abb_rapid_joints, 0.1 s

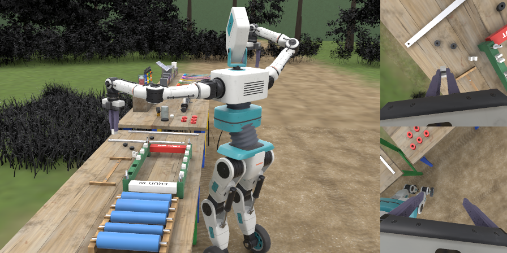R joints 9 130 19 96 -45 108 -162, 310 -403 427, 0 0 -100, 0 -100 0, 128. L joints 91 84 -87 73 89 -94 -83, 393 628 141, 1 1 -100, -95 -32 -1, 17. Torso joints 370. Base. Camera -1280 1467 721, 73 -61 -29, -64 -77 1
T_ROB_R: MoveAbsJ [8.7,129.9,18.5,96.5,-44.9,108.1,-162.3], vmax, fine, tool0;
T_ROB_R: g_MoveTo 128.0;
T_ROB_L: MoveAbsJ [91.4,84.1,-87.0,72.7,88.6,-93.7,-82.8], vmax, fine, tool0;
T_ROB_L: g_MoveTo 17.1;
Set_torso [370.4];
Set_base [0.0,0.0,0.0];

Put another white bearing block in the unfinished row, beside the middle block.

T_ROB_L: MoveAbsJ [92.2,92.0,-84.7,78.4,88.5,-97.2,-81.4], vmax, fine, tool0;
T_ROB_L: g_MoveTo 0.1;
